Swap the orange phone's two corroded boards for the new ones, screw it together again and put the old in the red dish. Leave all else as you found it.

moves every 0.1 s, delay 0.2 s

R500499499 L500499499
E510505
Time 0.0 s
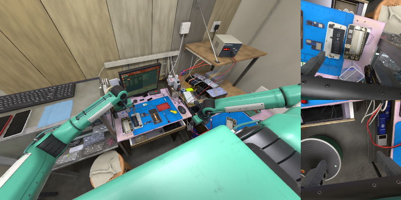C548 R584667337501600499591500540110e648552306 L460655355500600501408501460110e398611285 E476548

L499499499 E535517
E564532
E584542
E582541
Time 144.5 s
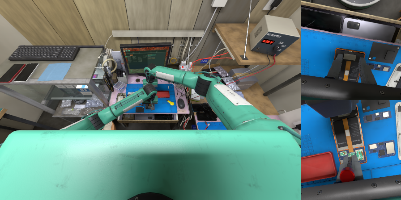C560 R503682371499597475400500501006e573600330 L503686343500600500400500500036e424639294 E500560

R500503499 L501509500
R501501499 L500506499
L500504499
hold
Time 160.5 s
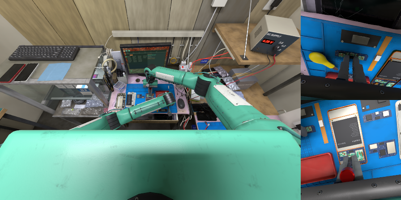C560 R503683371499597474400500503006e573601329 L533691350500595532400500500008e447639296 E500560

hold
hold
hold
hold
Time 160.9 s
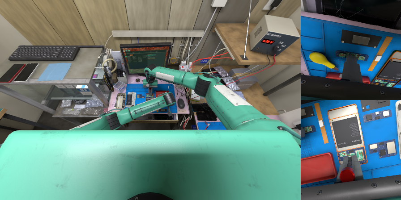C560 R503683371499597474400500503006e573601329 L533691350500595532400499500000e447639296 E500560

hold
L499495499
L498490500
L491486500
L482486500
L467491500e468499501
L454497500500501500500e457500498
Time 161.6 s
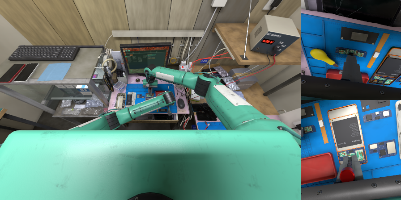C560 R503683371499597474400500503006e573601329 L530687351500595532400499500000e443639296 E500560

L448499500e452500494
L447499499500501500500e452498492
L448499500e454496491
L449500500e455494490
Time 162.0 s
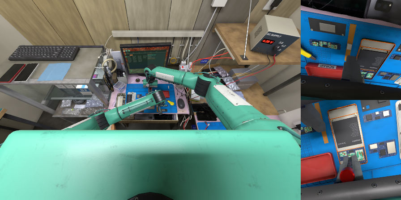C560 R503683371499597474400500503006e573601329 L512685351500595532400500502000e424639294 E500560

L454500500500501500500
L458499501
L468499500
L478499499
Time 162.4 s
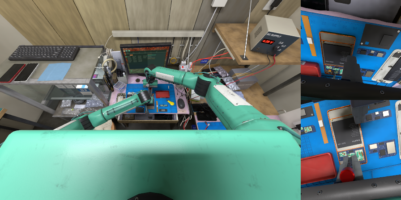C560 R503683371499597474400500503006e573601329 L491686351501595532400500503000e406636289 E500560

L489499499
hold
hold
hold
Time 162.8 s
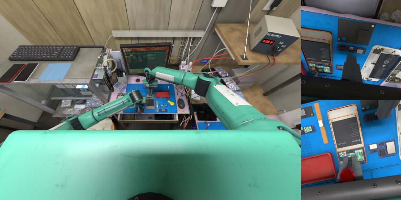C560 R503683371499597474400500503006e573601329 L483685352501595532400500503000e401635287 E500560

L500500499
L500501500
L501503502500498500500
L502505502
L502507501
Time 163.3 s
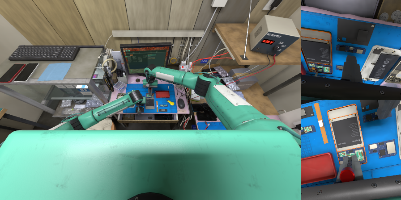C560 R503683371499597474400500503006e573601329 L482686352501595532400500502000e401635287 E500560

L501508499500499500500
L500508499
L500506499
L500504499
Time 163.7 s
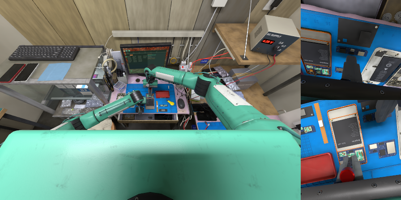C560 R503683371499597474400500503006e573601329 L483689352500595532400500500000e403636286 E500560

hold
L500501498
L500501497500500500512
hold
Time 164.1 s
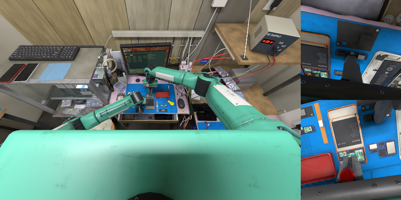C560 R503683371499597474400500503006e573601330 L483691352500595532400500500000e403636286 E500560

L501501498
hold
L502498498
L506491497
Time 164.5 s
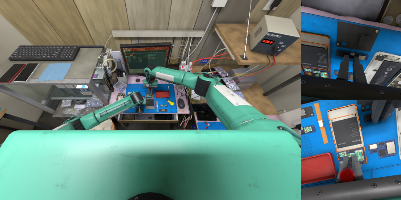C560 R503683371499597474400500503006e573601330 L483691352500595532400500500010e403637286 E500560

L517489494e511500508
L532491490e523504510
L540495487
L540497486
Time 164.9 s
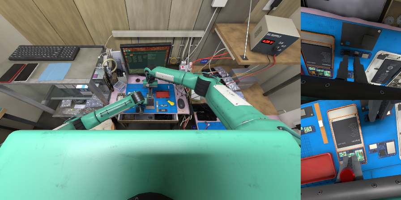C560 R503683371499597474400500503006e573601329 L488688350500595532400500500012e407637288 E500560

L531499489
L519502493
L510503496
hold
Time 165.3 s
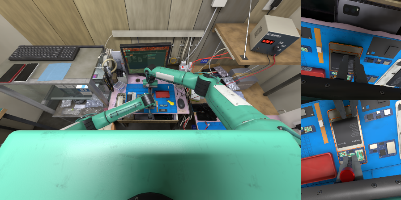C560 R503683371499597474400500503006e573601329 L502687346500595532400500500012e418640289 E500560

hold
hold
L495495501500500500488
L489491503
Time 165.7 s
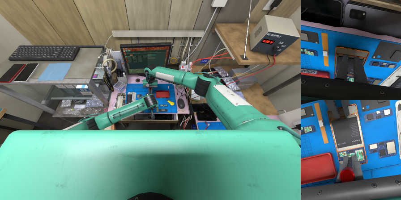C560 R503683371499597474400500503006e573601329 L504688345500595532400500500012e419641289 E500560

L477492507
L467496510e472491500
L462498511e469489499
L466498510e473490498
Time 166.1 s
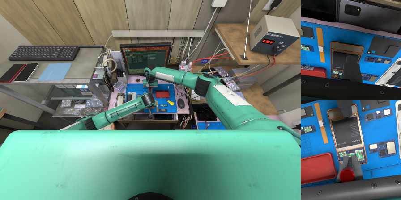C560 R503683371499597474400500503006e573601329 L497686347500595532400500500000e411639289 E500560

L475499507
L483499505
L492499502
L497500500
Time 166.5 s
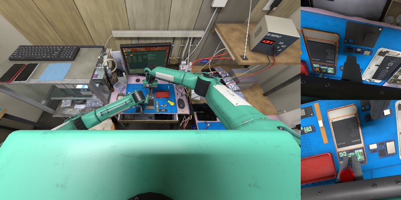C560 R503683371499597474400500503006e573601329 L484686352500595532400500500000e403635288 E500560

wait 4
L501499499
L501499498
hold
L501499499
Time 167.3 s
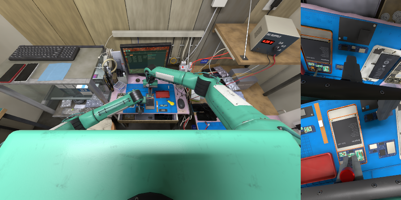C560 R503683371499597474400500503006e573601329 L483686352500595532400500500000e402635288 E500560

hold
hold
L498501499501498500500
L497503499501496500500
L498506499
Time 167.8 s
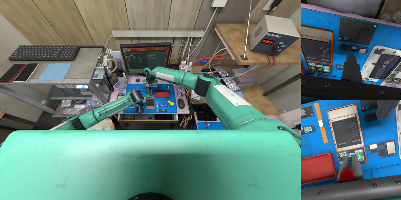C560 R503683371499597474400500503006e573601329 L483686352500595532400500499000e402635287 E500560

L500507500
L500508500
L500508500
L500505499
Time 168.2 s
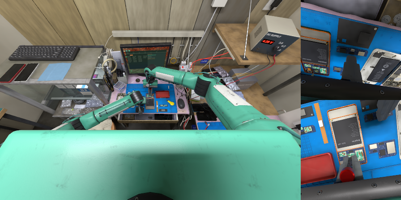C560 R503683371499597474400500503006e573601329 L482689352499594533400500496000e402636286 E500560

L500503498
L500502498
L500501497500500500512
hold
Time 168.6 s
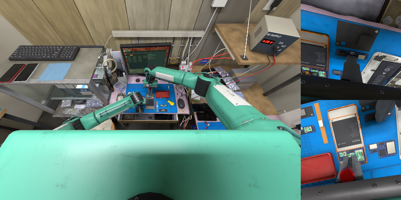C560 R503683371499597474400500503006e573601329 L482691352499594533400500496000e403637285 E500560

hold
L501500499
L502499499
L505493498
L511486497
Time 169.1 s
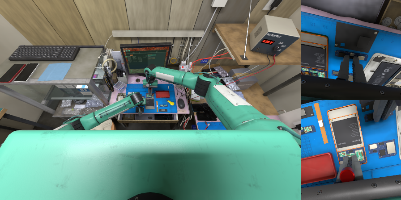C560 R503683371499597474400500503006e573601330 L482691352499594533400500496009e403637285 E500560

L525487492500501500500
L539493488500502500500e528506510
L543497487e532507510
L538498489500502500500
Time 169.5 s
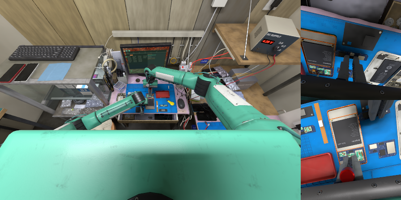C560 R503683371499597474400500503006e573601329 L490687349500595532400500498009e409638287 E500560

L526501492
L515503495
L506503497
hold
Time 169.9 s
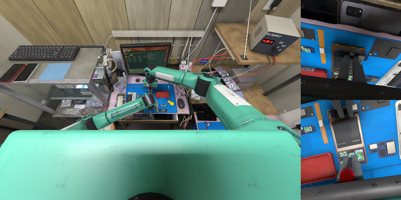C560 R503683371499597474400500503006e573601329 L503687345500595532400500500009e418640289 E500560

hold
hold
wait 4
R500501498 L500501500500500498500
R500501498500501500500 L500503500500501496500
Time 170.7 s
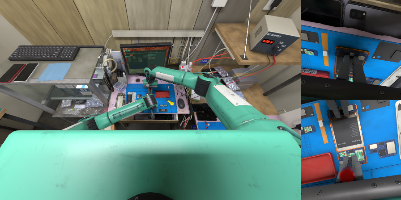C560 R503683371499597474400500503006e573601329 L504688345500595532400500500009e419641289 E500560

L500504499
L500503499
R501502499 L499501499
hold
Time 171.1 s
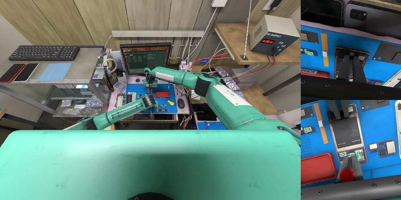C560 R503683371499597475400500504006e573601330 L504689345504595532400504501009e417641288 E500560

L499500499500500502500
L499500499500500504500
L500500498500500504500
L500500498
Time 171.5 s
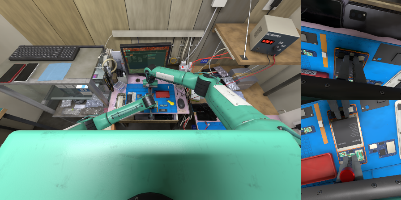C560 R503683372499597474400500504006e573601330 L504690345502595532400502501009e418641288 E500560

hold
L500501499
hold
L500501499
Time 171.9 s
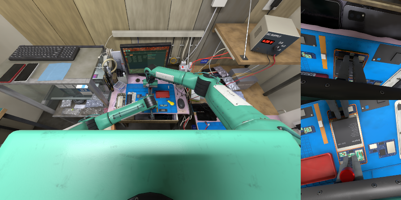C560 R503683372499597474400500504006e573601330 L504690345500595532400500501009e419641288 E500560

L500502500
L500503500
hold
hold
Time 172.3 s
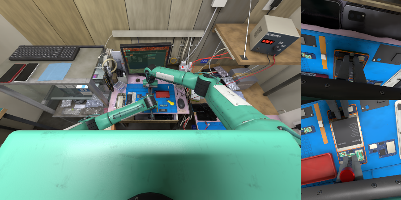C560 R503683372499597474400500504006e573601330 L504691345500595533400500501008e419641289 E500560

L500501499
L499499499
hold
L499499499500500500495
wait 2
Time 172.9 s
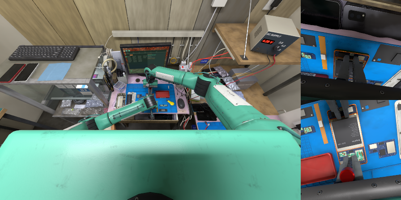C560 R503683372498597474400500504006e573601330 L503691345500595533400500501008e418641288 E500560

hold
R501501498
R500498499 L501495499
R500494499 L501491499
R503485499500498500500 L500492499
